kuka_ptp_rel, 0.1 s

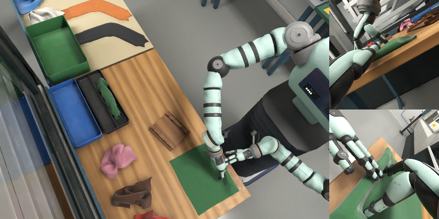R joints 64 30 -78 78 103 -47 -25, 459 8 815, 0 0 -100, 7 100 0, 81, tips 12 -11 103, 18 86 105, 3 90 105. L joints 20 23 -74 101 -25 -78 128, 371 -3 774, 47 -29 -84, -88 -9 -46, 26, tips 47 -87 63, 22 -121 81, 4 -130 85. Torso joints 292. Base. Camera 854 40 1938, -27 -31 -91, -86 49 8

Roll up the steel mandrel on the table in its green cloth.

L: GRIP(10.6)
